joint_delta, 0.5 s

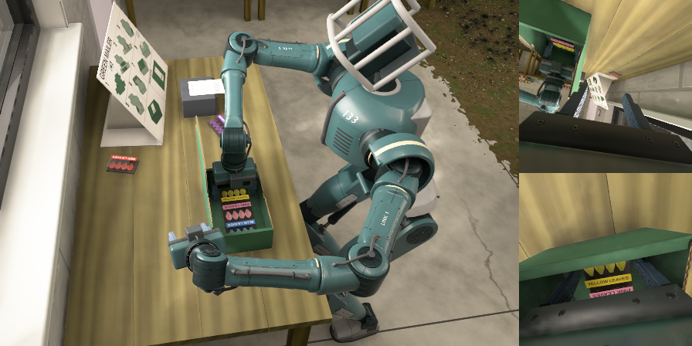R joints 103 6 -107 92 -77 74 -10, 416 38 18, 0 0 -100, -100 -2 0, 95. L joints 98 58 -91 67 147 -78 106, 556 282 188, 15 -84 -53, 98 18 0, 63. Torso joints 263. Base. Camera 556 978 1111, -15 -67 -73, -98 19 3

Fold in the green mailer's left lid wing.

R488497492496491491499503 L490557520605507476490502 B500500500
